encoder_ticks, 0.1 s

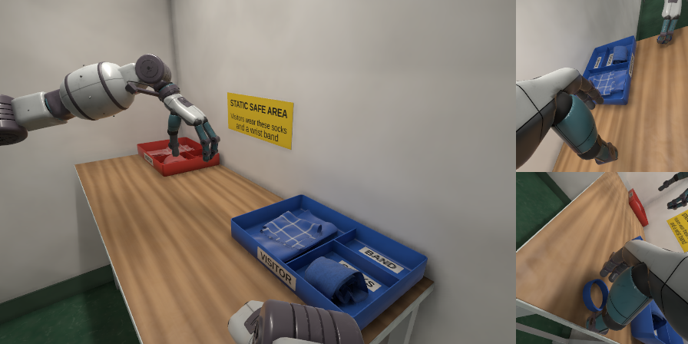R joints 52 68 -85 117 68 -24 -44, 472 -215 31, 34 1 -94, 9 100 4, 82, tips 22 7 154, 30 109 155, 6 109 154. L joints 29 54 -18 111 77 -75 -26, 579 309 231, 0 0 -100, -57 82 0, 86, tips 21 -4 153, 30 -111 155, 6 -111 155. Torso joints 569. Base. Camera 275 -446 477, 55 76 -36, 81 -58 1
2644,2825,1083,3384,2823,1776,1547,82,22,7,154,30,109,155,6,109,154,2381,2665,1846,3311,2929,1189,1757,86,21,-4,153,30,-111,155,6,-111,155,569,0,0,2048

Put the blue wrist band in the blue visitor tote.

2644,2823,1083,3383,2822,1776,1548,82,22,7,154,30,109,155,6,109,154,2381,2665,1846,3311,2929,1189,1757,87,21,-4,153,30,-111,155,6,-111,155,569,0,0,2048
